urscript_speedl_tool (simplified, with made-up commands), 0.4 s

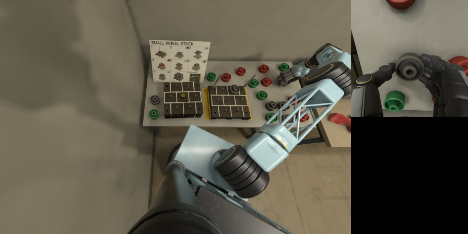R 908 834 603, -1 100 1, -100 -1 -2, 69, tips 0 -46 176, 30 34 177, 0 46 178, -30 36 178. Base. Camera 868, 0 95 33, 100 0 0

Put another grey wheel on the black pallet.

speedl(in_tool([0.045, 0.106, -0.107, 0.00, 0.00, -0.04]), a=5)
rq_move(164)
set_thumb([0.000, 0.000, 0.000])
set_index([0.000, 0.000, 0.000])
set_middle([0.000, 0.000, 0.000])
set_ring([0.000, 0.000, 0.000])
set_base([0.000, 0.000, 0.000])
